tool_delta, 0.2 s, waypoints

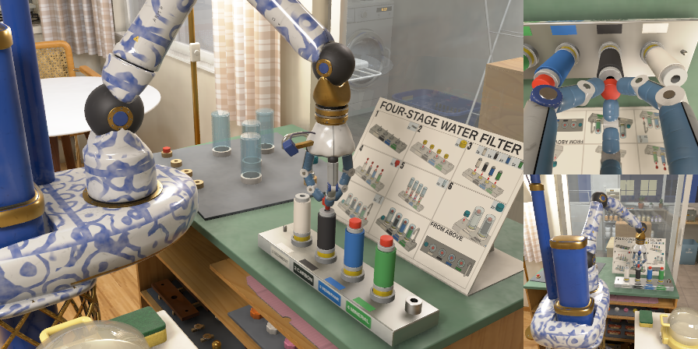R 121 488 1068, -1 100 1, -3 -1 100, 16, tips 0 -16 146, 14 8 146, -14 8 146. Base. Camera 659, 0 38 92, 100 1 0

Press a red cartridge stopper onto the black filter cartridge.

R501499504499501500486t500509496i488492493m512493494 B500500500
